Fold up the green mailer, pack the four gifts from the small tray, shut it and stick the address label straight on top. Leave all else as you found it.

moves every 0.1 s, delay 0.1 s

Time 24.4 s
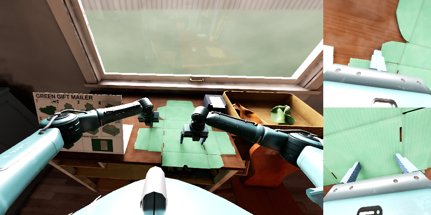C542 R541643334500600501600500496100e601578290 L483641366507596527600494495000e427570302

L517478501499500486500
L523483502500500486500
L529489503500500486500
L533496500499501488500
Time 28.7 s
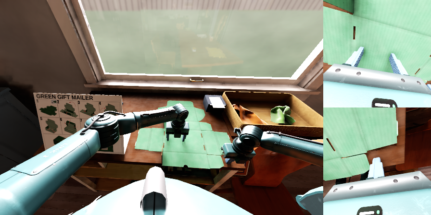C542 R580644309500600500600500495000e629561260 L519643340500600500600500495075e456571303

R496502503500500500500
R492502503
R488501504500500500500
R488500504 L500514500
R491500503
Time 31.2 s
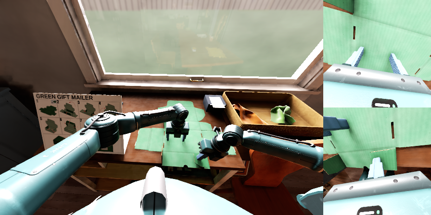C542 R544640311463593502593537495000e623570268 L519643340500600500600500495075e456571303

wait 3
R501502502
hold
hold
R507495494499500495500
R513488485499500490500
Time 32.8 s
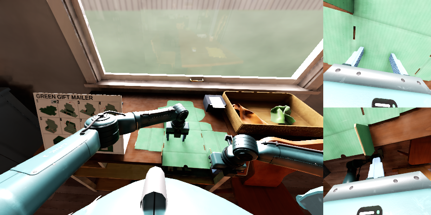C542 R558636295490599502599510495000e628563261 L519643340500600500600500495075e456571303

R501490518503500500500
R501483518505501500500
R500481520506501500500
R499483524507501500500
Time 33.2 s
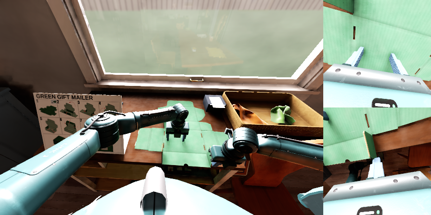C542 R558631302490599507599510495000e627563263 L519643340500600500600500495075e456571303

R499487527507501500500
R499491530507501500500
R499496531507501500500
R499501530507501500500
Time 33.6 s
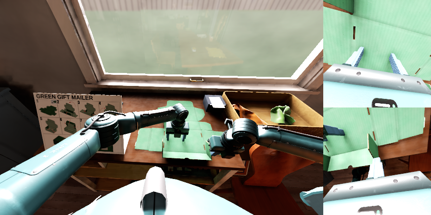C542 R557625311491598516599510495000e627562265 L519643340500600500600500495074e456571303

R500506526506501500500e495503509
R501509522504501499500
R502512520504500499500
R502515517503500500500
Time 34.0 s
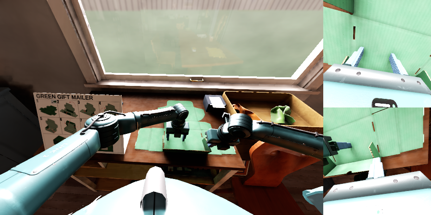C542 R557625321491597524599510495000e625563269 L519643340500600501600500495074e456571303

R502516510
hold
R501514498499500499500
hold
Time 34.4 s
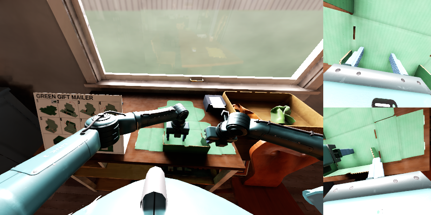C542 R557626326491596528599511495000e624564270 L519643340500600501600500495074e457571303

hold
R501503500
R502492505496500500500
R508485516495500499500
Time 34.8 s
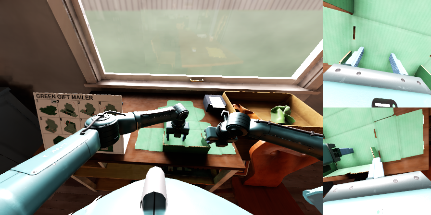C542 R557625325491596528599510495000e624564270 L519643340500600501600500495074e457571303

R516485523493500498500
R527494530489500497500
R535503535487500496500
R538511539488499495500
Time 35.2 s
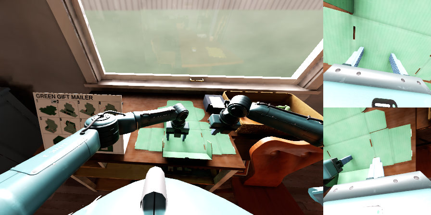C542 R566620335495599515600506494000e622562274 L519643340500600500600500495074e456571303

R535516540492499495500
R529524540499500497500
R522530539505500498500
R515530532508500498500
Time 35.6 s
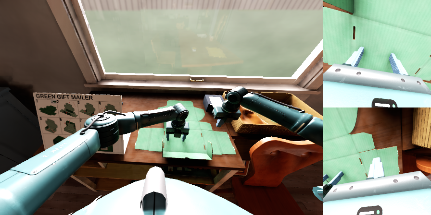C542 R579627352499600508600501494000e616565283 L519643340500600500600500495074e456571303

R510526524508500498500
R506523515506500499500
R503523508
R501521504
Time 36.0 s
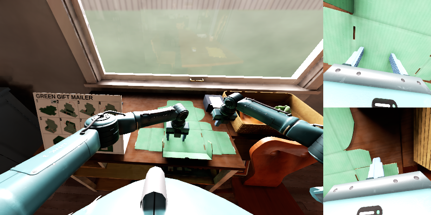C542 R583638361501599516600500495000e612569285 L519643340500600500600500495074e456571303

R499519502
R500513501
hold
hold
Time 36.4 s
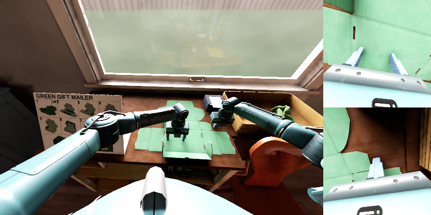C542 R583643362501599517600500495000e610572286 L519643340500600500600500495074e456571303

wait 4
R497504502
R494503504
R490502505500499500500e496498506
R489502506
R494502504
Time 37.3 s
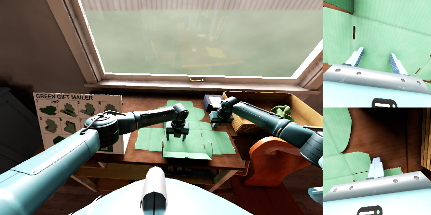C542 R581643362501599517600499495000e609572287 L519643340500600500600500495074e456571303

R498501502500500502500
R497495502501500508500
R496488502501500515500
R494486503501500519500
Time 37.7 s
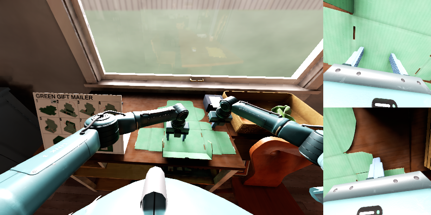C542 R580642363498598517600503495000e609571287 L519643340500600500600500495074e456571303

R493488503501500520500
R489489504501500518500
R484488504501500516500
R479489505501500510500
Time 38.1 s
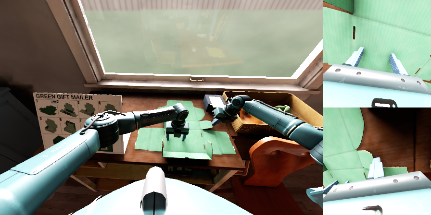C542 R578636363472594518596529495000e613571283 L518643340500600500600500495074e456571303

R474492504
R472494504
R470497502
R467501502
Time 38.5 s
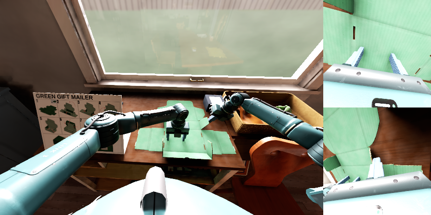C542 R568631364464592519593537496000e612571284 L519643340500600500600500496074e456571303

R465506502
R467512503
R473517503e486506509
R481520502
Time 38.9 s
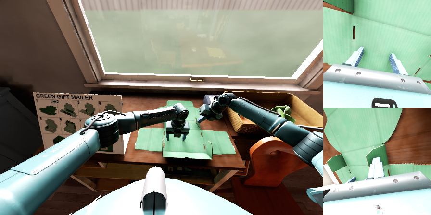C542 R554633365464592519593537496000e606574288 L519643340500600500600500496074e456571303

R487519501
R493513501
R498506501
hold
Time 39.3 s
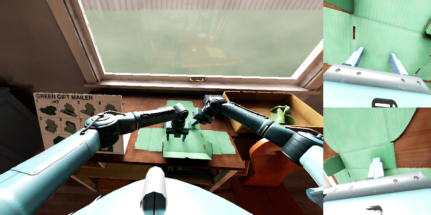C542 R548640365464592519593537495000e602577290 L519643340500600500600500496074e456571303

hold
R507495509502501495500
R515488518504502489500
R523488526504501486500
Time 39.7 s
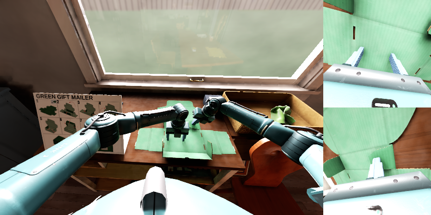C542 R550638367469593521594532495000e602576290 L519643340500600500600500496074e456571303

R527494528502500485500
R527499527500500487500
R522503522499500490500
R513503513
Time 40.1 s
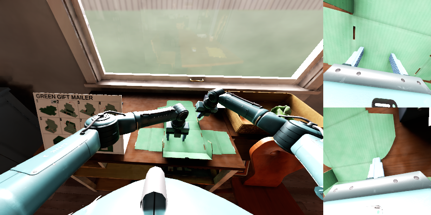C542 R560635378488596524599514496000e597572296 L519643340500600500600500496074e456571303

R505502504
R501500494
R500498486
R499491485501501499500
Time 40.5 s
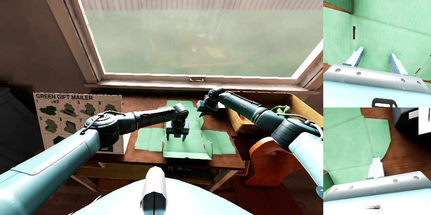C542 R562635377491597524599511496000e596571298 L519643340500600500600500496074e456571303

R499484486502501499500
R498482484503500500500
R498484481503500501500
R497488478502500500500
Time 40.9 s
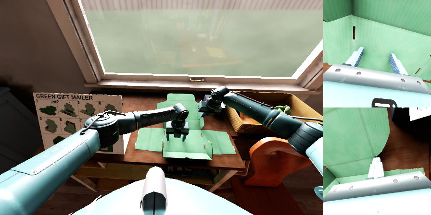C542 R562628370492596528599510495000e604570293 L519643340500600500600500496074e456571302

R496491476501500500500e517493487
R496496475501500500500
R496501475501500501500
R496505477501500501500
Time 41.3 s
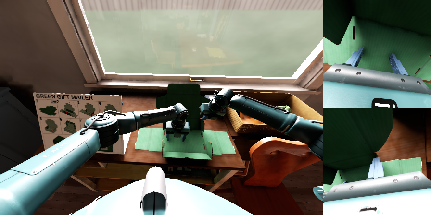C542 R561624362492594532599510495000e612567287 L519643340500600500600500495074e456571303

R497509480500500500500
R498511482500500500500
R499513484
R500512490499499500500
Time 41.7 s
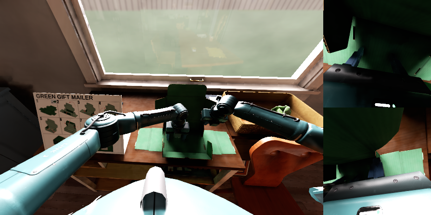C542 R559625352492593536599511495000e616567281 L519643340500600500600500495074e456571303

hold
hold
hold
L499500497499500500496
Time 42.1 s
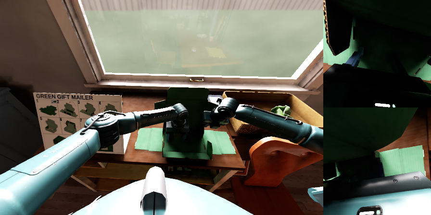C542 R559625350492593535599511496000e617567280 L519643340500600501600500495074e456571303

L499485494499502500500
L498465492500508499500e482482510
L495454489500517499500e478475512
L491459487500527500500
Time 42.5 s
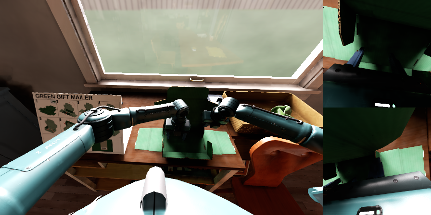C542 R559625350491593535599511495000e617567279 L518633337500600500599500487070e452568304

L489467487500534500500
L488471488499537501500
L487474488499537501500
L486482488500537501500
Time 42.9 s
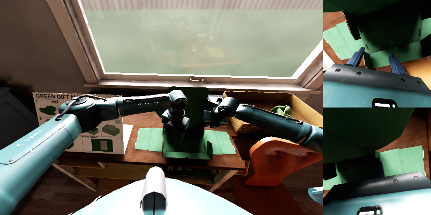C542 R559625350492593535599511495000e617567279 L513619331500600500581500442070e443560307

L484492488500537500500e480490501
L482500488499537500500
L481505488499537501500
L482507489500536501500
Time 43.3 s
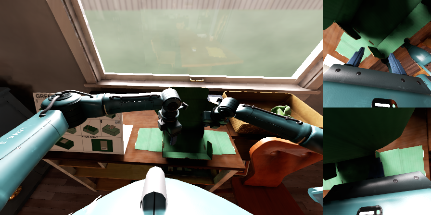C542 R559625350491593535599511495000e617567279 L506616326500600500539500408070e434556308

L483509491500533500500
L488517495500524500500
L493524501500514500500
L498521511
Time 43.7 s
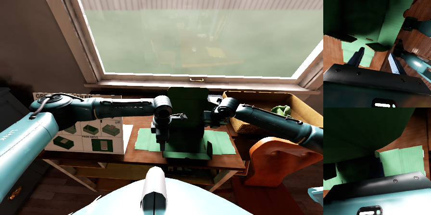C542 R559625350492593535599511495000e617567279 L500621322500600500498500400070e427557306

L501512520
L503504524
L502502526500500501500
L502505526
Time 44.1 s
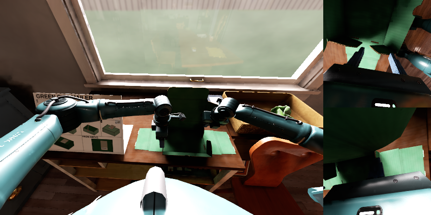C542 R559626350491593535599511495000e617567280 L500625330500600500495500400071e429559307

L502508524
L502510520e509500501
L502511517
L503512511
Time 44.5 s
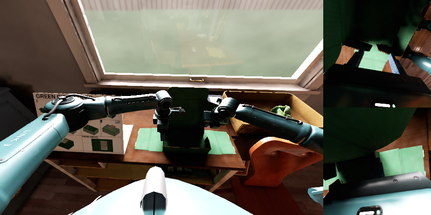C542 R559625350492593535599511495000e617567280 L501626339500600499495499400070e434559307

L504515507
L503515505
hold
hold
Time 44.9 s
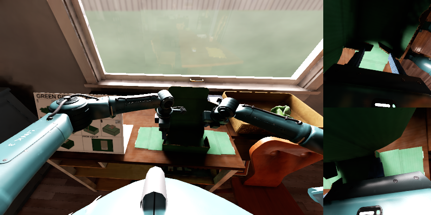C542 R559625351492593536599511495000e617567280 L503626341500600500495500400069e437559308

hold
hold
R499496495
R501486489
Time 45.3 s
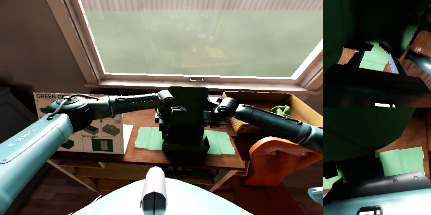C542 R559625351492593536599511495000e617567280 L503626341500600500495500400069e437559308

R517486482495500499500
R535493477492500498500
R550502474489500498500
R557509474488499497500
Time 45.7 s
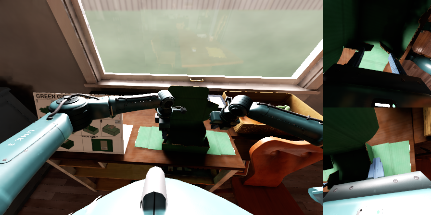C542 R569620341494596528600508495000e622562274 L503626341501600501495501400069e437559308

R558520483486499497500
R554529494486499497500
R547532502487499497500
R537530504489500497500e494506511
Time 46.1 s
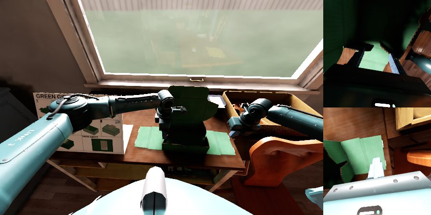C542 R592629335497600509600503495000e627558266 L503626341501600502494502400069e437559308

R524527503492500498500
R513523503496500498500
R504523501
R501521501
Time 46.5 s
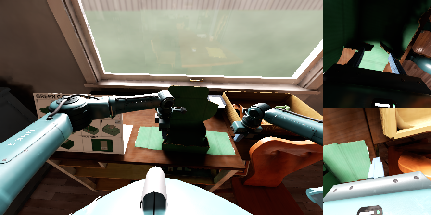C542 R601639336500600500600500495000e625561269 L503626341501600502494502400069e437559308

R499514502
hold
R500503502
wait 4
R496503500500501500500
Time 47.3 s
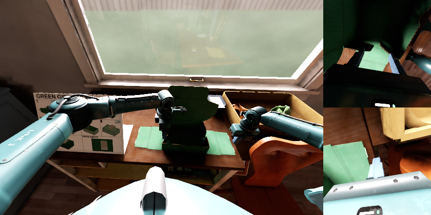C542 R601643336500600500600500495000e624563270 L503626342501600502494502400070e437559308

R492502498500502500500
R488502497
R488501497500502501500
hold
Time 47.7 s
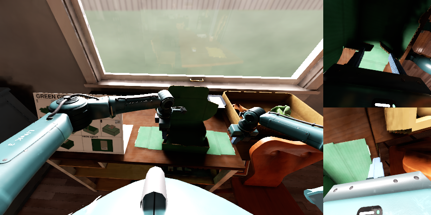C542 R598643335500600500600500493000e624563270 L503626341501600502494502400069e437559308

R498500501500501501500
R498496501500500507500
R498491501500500514500
R497489502501500518500
